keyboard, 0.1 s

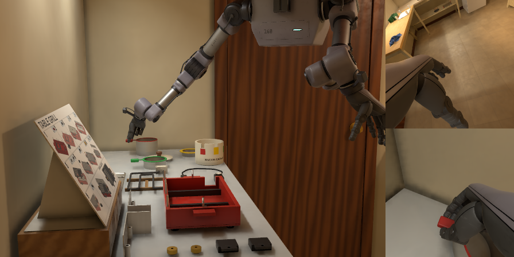R -333 393 2198, -34 94 -2, -8 0 100, 20, tips 15 24 124, 21 58 126, 5 59 126, -11 40 66, -27 38 60. L 480 215 1151, -11 97 -22, -95 -17 -27, 96, tips 15 12 123, 26 -105 124, 5 -106 125, -16 -106 122, -40 -102 103. Base. Camera 1334, 0 15 99, 100 1 0

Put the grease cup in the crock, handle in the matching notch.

R> r3 x17 thumb 1 13 -5 index -1 -6 -2 middle 0 -6 -3 ring 0 0 -2 little 0 0 -1
